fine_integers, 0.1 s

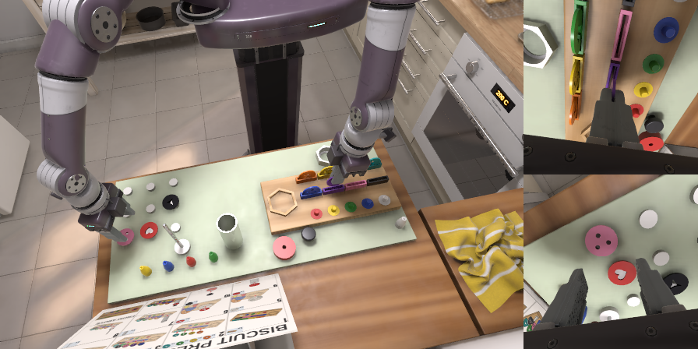R 459 -481 87, 2 5 -100, -97 26 0, 58. L 457 51 103, 0 -15 -99, 100 -1 1, 2. Base. Camera 824 -169 776, -53 5 -85, 19 98 -6
45881,-48148,8674,-18864,24549,521,5813,45709,5103,10276,21485,21327,-1576,190,0,0,0

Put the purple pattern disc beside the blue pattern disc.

46074,-50367,7112,-19037,24881,-29,5813,45655,5093,10303,21476,21355,-1583,0,-8,-3,0
